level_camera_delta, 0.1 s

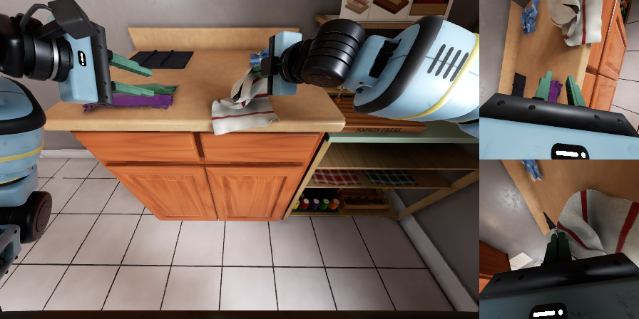R 51 164 455, -44 39 81, 3 91 -42, 3. L -192 140 332, 43 57 70, -1 78 -63, 29. Base. Head 0 49. Camera 1158, 0 75 66, 100 0 0

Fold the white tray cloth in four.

R498496515493501499502 L500500500 E501500
